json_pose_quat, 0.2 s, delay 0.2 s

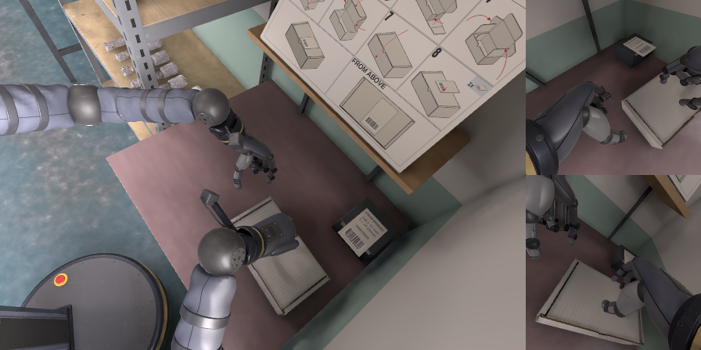R 628 -34 908, 17 3 -99, 97 16 17, 28, tips 15 17 124, 15 76 126, 6 43 74, -10 40 66, -22 39 60. L 629 107 902, -15 -44 -89, -99 3 15, 44, tips 15 -6 124, 15 -87 125, 6 -44 74, -10 -40 66, -22 -39 59. Base. Camera 470 -164 1528, 26 40 -88, 93 -34 13
{"right": {"position": [0.628, -0.034, 0.908], "rotation": [0.055, 0.646, 0.759, 0.064], "gripper": 0.028, "thumb": [0.015, 0.017, 0.124], "index": [0.015, 0.076, 0.126], "middle": [0.006, 0.043, 0.074], "ring": [-0.010, 0.040, 0.066], "little": [-0.022, 0.039, 0.060]}, "left": {"position": [0.629, 0.107, 0.902], "rotation": [0.215, 0.689, -0.684, 0.104], "gripper": 0.044, "thumb": [0.015, -0.006, 0.124], "index": [0.015, -0.087, 0.125], "middle": [0.006, -0.044, 0.074], "ring": [-0.010, -0.040, 0.066], "little": [-0.022, -0.039, 0.059]}, "base": [0.000, 0.000, 0.000]}

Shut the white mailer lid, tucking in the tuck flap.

{"right": {"position": [0.681, -0.049, 0.902], "rotation": [0.062, 0.670, 0.737, 0.070], "gripper": 0.024, "thumb": [0.015, 0.019, 0.124], "index": [0.015, 0.072, 0.126], "middle": [0.005, 0.044, 0.074], "ring": [-0.009, 0.040, 0.066], "little": [-0.021, 0.039, 0.060]}, "left": {"position": [0.610, 0.116, 0.908], "rotation": [0.148, 0.613, -0.775, 0.042], "gripper": 0.045, "little": [-0.021, -0.039, 0.059]}, "base": [0.000, 0.000, -0.001]}
